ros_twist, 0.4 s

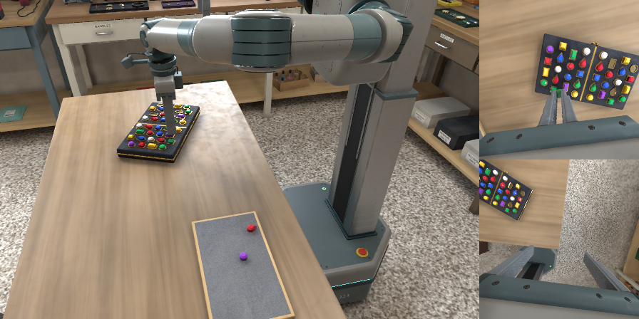R 460 -249 258, 0 0 -100, 0 -100 0, 128. L 617 160 71, -1 0 -100, -3 -100 0, 11. Base. Camera 616 1064 629, -17 -78 -60, -98 21 0

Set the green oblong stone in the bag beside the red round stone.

right_twist: {linear: {x: 0.000, y: -0.002, z: 0.000}, angular: {x: 0.00, y: 0.00, z: 0.00}}
right_gripper: {position: 0.128}
left_twist: {linear: {x: 0.079, y: -0.240, z: -0.003}, angular: {x: 0.00, y: 0.00, z: -0.55}}
left_gripper: {position: 0.000}
cmd_vel: {linear: {x: 0.000, y: 0.000}, angular: {z: 0.000}}
